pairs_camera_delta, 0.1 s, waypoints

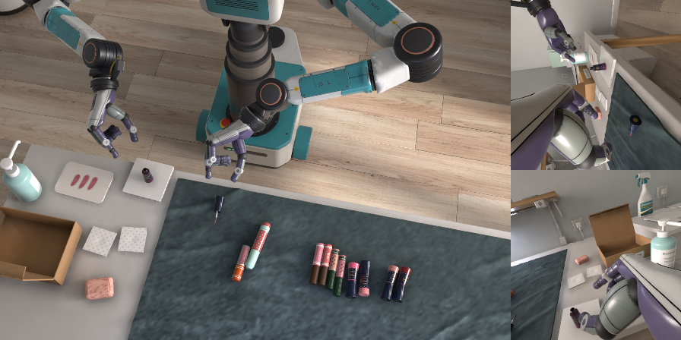R -312 -59 1419, 59 77 25, -68 64 -35, 24, tips 15 18 122, 16 77 123, 6 36 87, -8 31 79, -18 32 70. L -78 11 1382, -9 98 17, 99 10 -8, 23, tips 15 -18 122, 16 -77 123, 6 -36 87, -8 -31 79, -18 -32 70. Camera 1326, -3 -46 -89

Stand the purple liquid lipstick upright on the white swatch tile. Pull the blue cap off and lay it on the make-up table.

R: position x=-2 y=-5 z=-5 rotation rx=+0.3 ry=+0.0 rz=+0.1 grip=-1 thumb thumb_x=+1 thumb_y=+0 thumb_z=+0 index index_x=+0 index_y=+0 index_z=-1 middle middle_x=+0 middle_y=+0 middle_z=-1 ring ring_x=+0 ring_y=+0 ring_z=-1 little little_x=+0 little_y=+0 little_z=+1 | L: position x=+1 y=-5 z=-4 rotation rx=+0.1 ry=+0.0 rz=+0.0 grip=-1 thumb thumb_x=+0 thumb_y=+1 thumb_z=+0 index index_x=+0 index_y=+0 index_z=+0 middle middle_x=+0 middle_y=+0 middle_z=+0 ring ring_x=+0 ring_y=+0 ring_z=-1 little little_x=+0 little_y=-1 little_z=+0
